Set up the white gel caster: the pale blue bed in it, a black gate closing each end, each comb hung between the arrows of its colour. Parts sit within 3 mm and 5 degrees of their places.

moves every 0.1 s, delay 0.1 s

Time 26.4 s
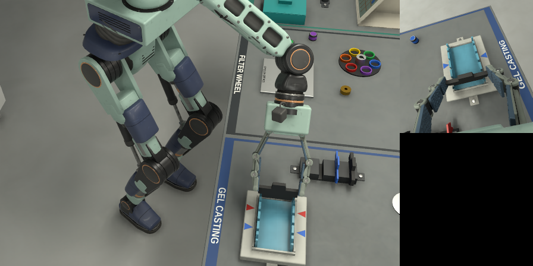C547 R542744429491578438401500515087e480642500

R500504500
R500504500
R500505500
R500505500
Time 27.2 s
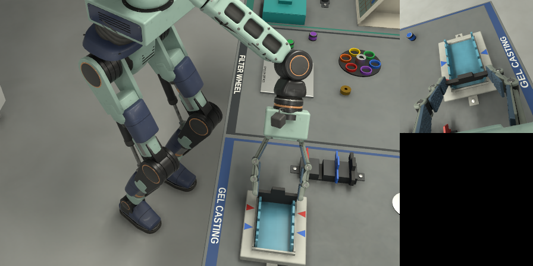C547 R542749429491578438401500515087e481645499

R500504500
R500504500
hold
hold
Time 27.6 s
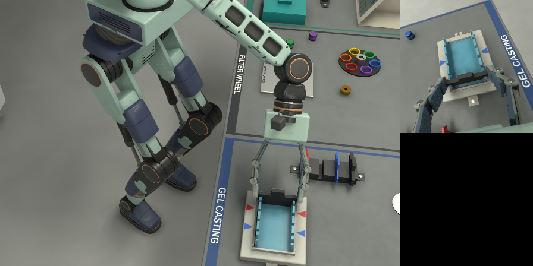C547 R542750429491578438401500515087e481646498

R499502501501500500521
hold
hold
hold
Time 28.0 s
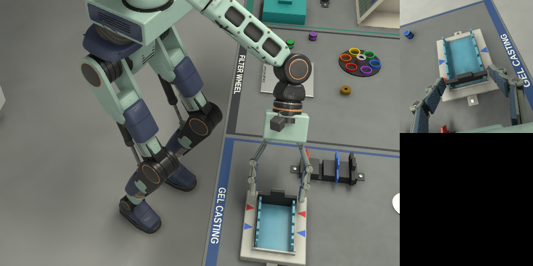C547 R541751429491579439401500515102e481646498

hold
hold
R501498499
R500494500
R500487500
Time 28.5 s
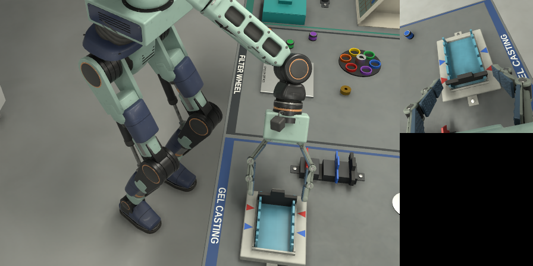C547 R542749429491579439401500515108e481646498

R501478500500499500500
R504478502500494500500
R508485505500488500500
R512493506500485500500
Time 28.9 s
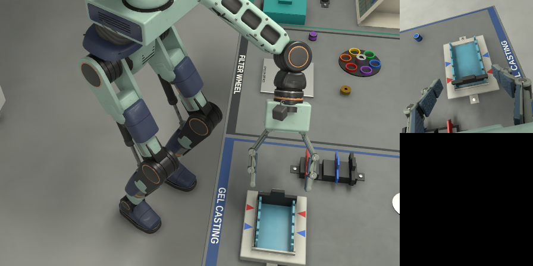C547 R543742430495579438400500509108e479641500

R517497508500482500500
R520499509500481500500
R520500510500481500500e490500499
R520501510500481500500
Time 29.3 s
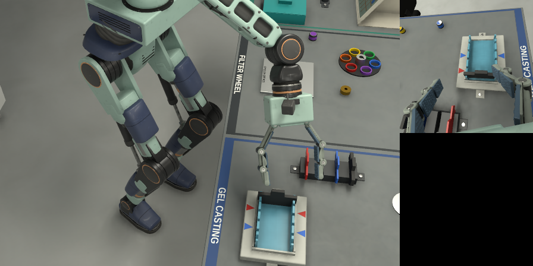C547 R552740434513578439402499478108e474638501

R520501510500481499500
R520500510500481499500
R520500511500482500500
R520500511500481500500
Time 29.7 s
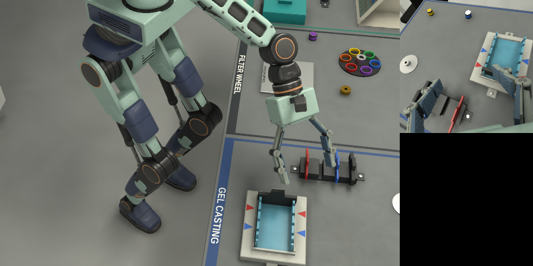C547 R559741438528578444411500454108e471638501

R520500511500481500500
R519500510501481500500
R521500511501481500500
R520500510500481499500
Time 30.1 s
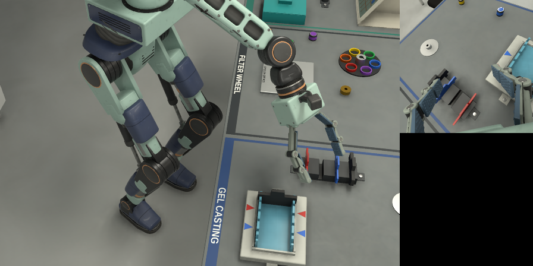C547 R569741443544579457430499428108e470640500

R520500511500481499500
R519500511500481500500
R520500511500481500500
R519501511500480500500
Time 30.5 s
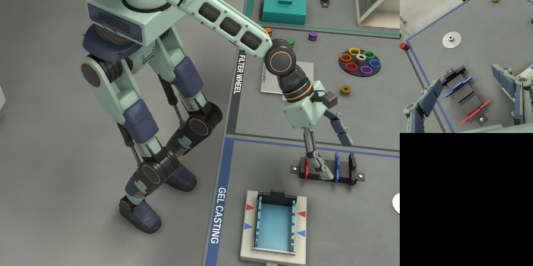C547 R578741448554579471453499412108e467647496

R518503510500480500500
R516507509500482499500
R513511507500484499500
R508513505499488499500
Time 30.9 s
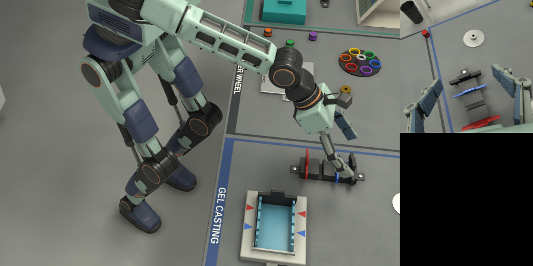C547 R585743451560579485476500403108e465659491

R504513503499494500500
R501510501
R500506500
hold
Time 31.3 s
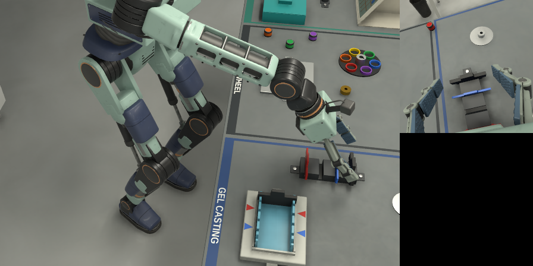C547 R586748452561579489484499401108e466668490

R500501500
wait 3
R501501500
R502503500500499500497
R503506499
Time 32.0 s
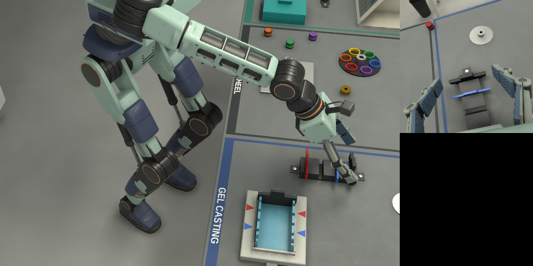C547 R586748452561579489484499401108e466668490

R504508499501500500494
R503510499
R501510500500500500497
R500507500
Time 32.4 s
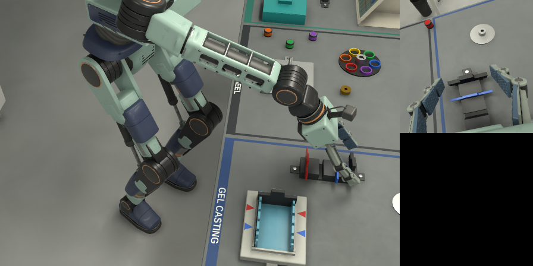C547 R588752452561579490484500401101e468671489

R500503500
hold
hold
R500500500500500500485
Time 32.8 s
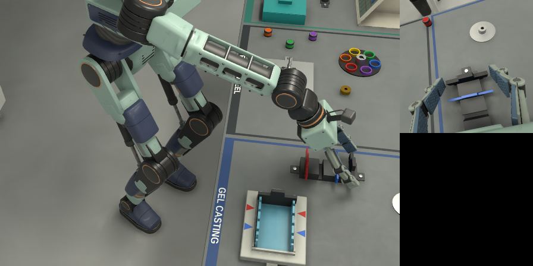C547 R588754452561579490485499401098e468672489

hold
hold
R500500500500500500493
R500498500
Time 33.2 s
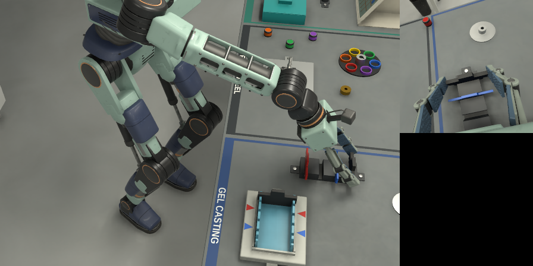C547 R588754452561579490485499401087e468672489

R500495500
R500486500
R500475500
R499469499500502500500
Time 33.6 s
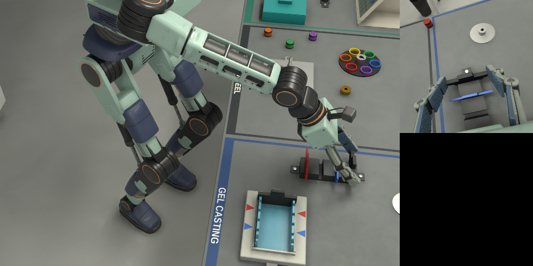C547 R588749452561579490484499401087e467669489

R497469497500505500500
R493476492500509500500
R487486486500514500500
R482495482501518500500
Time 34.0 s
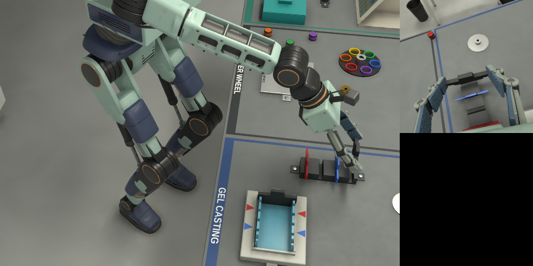C547 R585738449560579483474499403087e466657492

R480499478500519500500e500476508
R479500476500519501500
R478501477500519501500
R478500477500519500500
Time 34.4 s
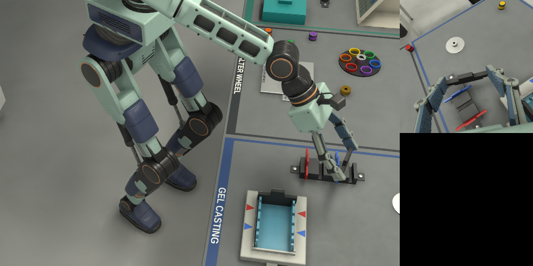C547 R576737440553579468448500415087e466647496

R478500477500519500500
R478500477500519501500
R478499477500519501500
R478499476500519500500
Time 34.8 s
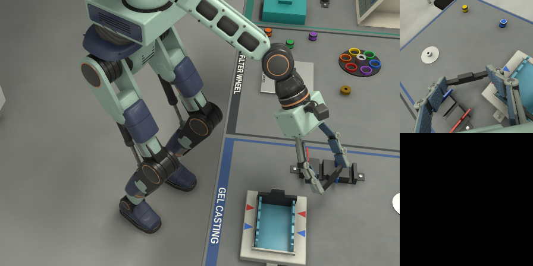C547 R566737430541579454426500433087e470640499

R477500477500519500500
R477500477499519500500e508499501
R478500477499519500500
R478501477500519501500
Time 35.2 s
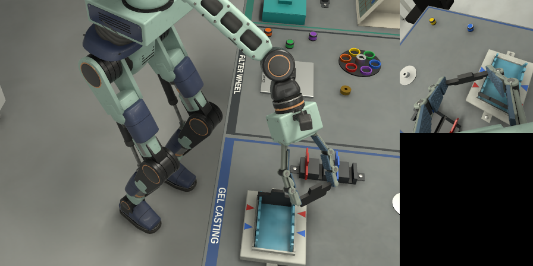C547 R556737420527579444410500457087e474640500

R478500478500519501500
R478499478500519500500
R477500477500519500500
R479501478500519500500
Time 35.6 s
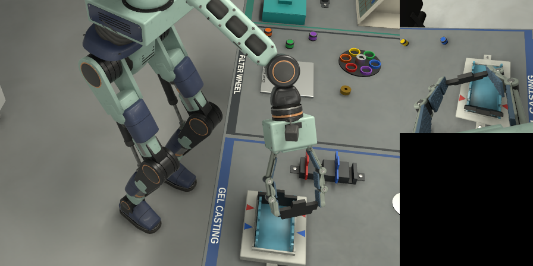C547 R547737411512579440402500481087e477641500

R481503481499519500500
R485504485499516500500
R489506490500512501500
R495507495500507501500
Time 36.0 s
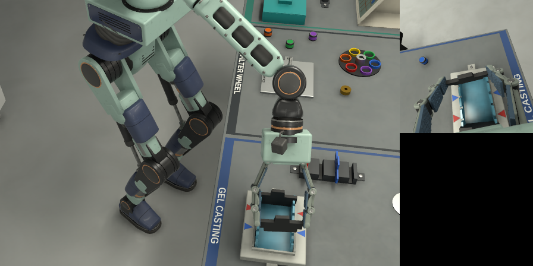C547 R538738402494579439401501511087e483648498

R498508498499503500500
R500506499
R500504500500500500500
hold
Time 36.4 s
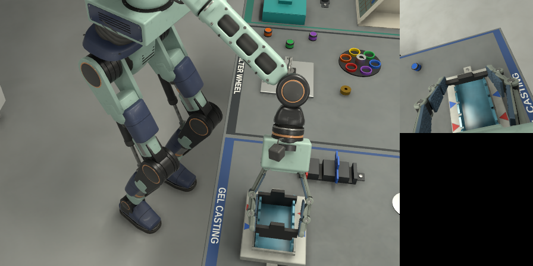C547 R537741401491579439401500515087e485650498

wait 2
R500500500
R500501500
R499503500
R499505500
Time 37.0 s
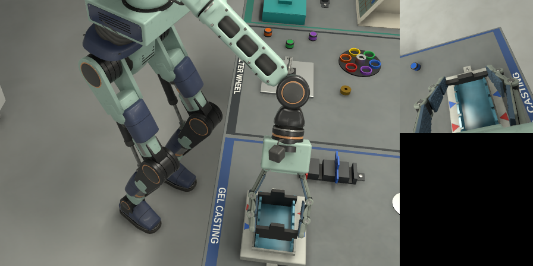C547 R537742401491579439401500515087e485650497

R500506500
R500505500
R500505500
R500506500
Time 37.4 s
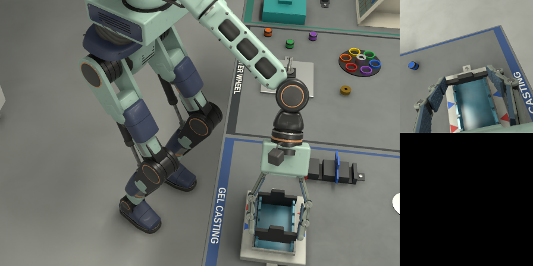C547 R537744401491579439401500515087e485651497

R500506500
R500505500
R500505500
R500505500
